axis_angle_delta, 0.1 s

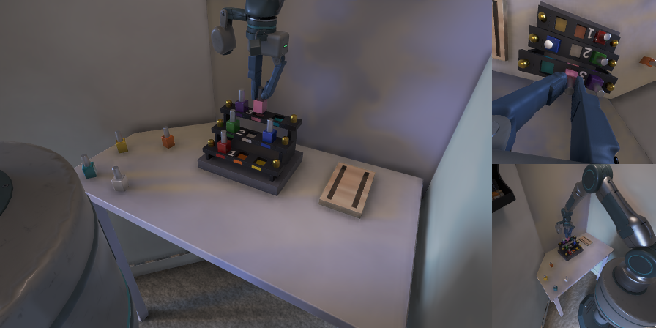R 645 -86 188, 0 4 -100, 8 100 4, 14. Camera 7 -354 475, 73 35 -59, 42 -91 -1

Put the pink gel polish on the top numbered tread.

position: 0.0 0.1 -0.3; rotation: -0.04 -1.00 -0.02 0.2; gripper: 0.9
